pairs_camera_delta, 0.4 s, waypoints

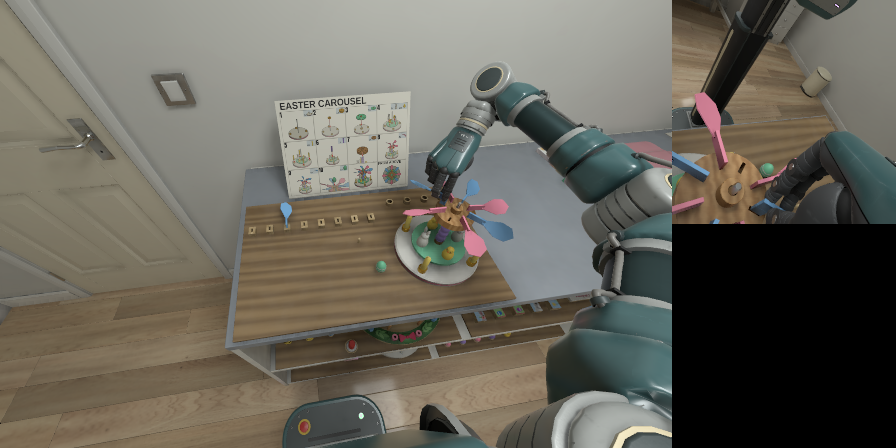R 248 -72 575, -2 65 76, -66 56 -50, 0, tips 15 37 125, 24 52 126, 6 53 125, -10 41 58, -22 41 52. Base. Camera 618, 0 -62 -79

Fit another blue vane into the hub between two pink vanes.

position x=+0 y=+5 z=+6 rotation rx=+0.0 ry=+0.2 rz=-0.1 grip=-1 thumb thumb_x=+1 thumb_y=+8 thumb_z=-2 index index_x=-1 index_y=-4 index_z=-1 middle middle_x=+0 middle_y=-4 middle_z=-2 ring ring_x=+0 ring_y=+0 ring_z=+0 little little_x=+0 little_y=+0 little_z=+0 | base forward=+0 left=+0 turn_left=+0.0
